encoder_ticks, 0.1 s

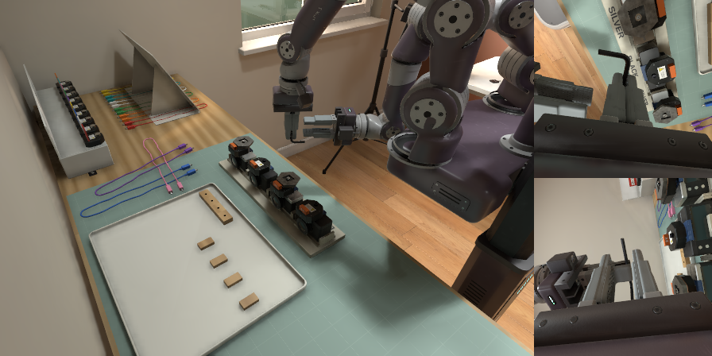R joints -56 41 44 95 0 -89 -90, 354 246 196, 56 83 -1, 0 -1 -100, 26. L joints 23 3 35 109 0 33 -54, 348 309 200, 0 0 -100, 52 86 0, 5. Torso joints 766. Base. Camera -256 793 657, 65 -44 -62, -56 -83 0
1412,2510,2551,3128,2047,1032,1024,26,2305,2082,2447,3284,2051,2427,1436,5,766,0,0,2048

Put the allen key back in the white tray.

1451,2501,2564,3141,2042,1015,1024,26,2339,2100,2448,3266,2044,2421,1549,0,766,0,0,2048
